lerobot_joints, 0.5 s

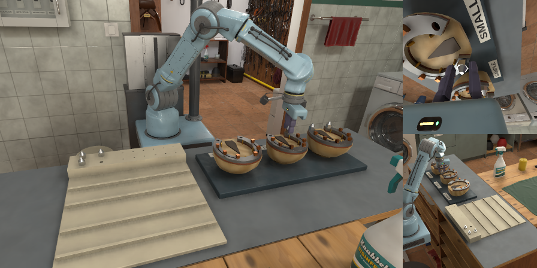R joints -23 35 29 90 -38 71 -40, 461 361 123, -1 0 -100, -97 24 1, 28. Torso joints 438. Base. Camera 1159 -196 486, -85 30 -44, 31 95 3
{"j1.pos": -23.0, "j2.pos": 34.6, "j3.pos": 29.0, "j4.pos": 90.0, "j5.pos": -37.7, "j6.pos": 71.4, "j7.pos": -39.5, "grip.pos": 39, "t1.pos": 437.7, "forward.pos": 0.0, "left.pos": 0.0, "turn_left.pos": 0.0}

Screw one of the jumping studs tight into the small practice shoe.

{"j1.pos": -13.0, "j2.pos": 37.2, "j3.pos": 42.6, "j4.pos": 91.4, "j5.pos": -47.0, "j6.pos": 73.7, "j7.pos": -95.0, "grip.pos": 39, "t1.pos": 437.6, "forward.pos": 0.0, "left.pos": -0.1, "turn_left.pos": 0.0}
